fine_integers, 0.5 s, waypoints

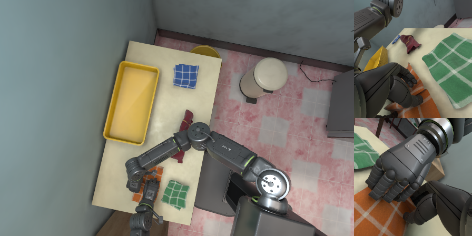R 531 -3 13, 0 1 -100, -1 100 1, 24, tips 13 17 105, 18 55 106, 3 54 105, -11 52 102, -23 55 91. L 451 -4 13, 0 -1 -100, 0 100 -1, 27, tips 12 -15 104, 18 -55 105, 4 -55 105, -10 -52 102, -24 -53 92. Base. Camera 418 -282 995, 2 -7 -100, -96 -27 0
53051,-316,1330,80,-31407,-101,2448,1254,1725,10467,1781,5479,10590,321,5387,10511,-1073,5207,10222,-2344,5455,9148,45093,-429,1266,-23,31386,-118,2724,1194,-1536,10439,1751,-5546,10516,351,-5495,10502,-1032,-5203,10208,-2352,-5253,9195,0,0,0

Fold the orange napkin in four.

53062,-417,987,81,-31385,-61,389,1240,2711,10477,1784,4380,10582,323,4404,10508,-1076,4243,10231,-2360,4483,9152,45111,-428,989,-22,31409,-159,965,1213,-2482,10466,1752,-4696,10532,352,-4562,10514,-1034,-4239,10218,-2275,-4080,9205,9,-20,-1
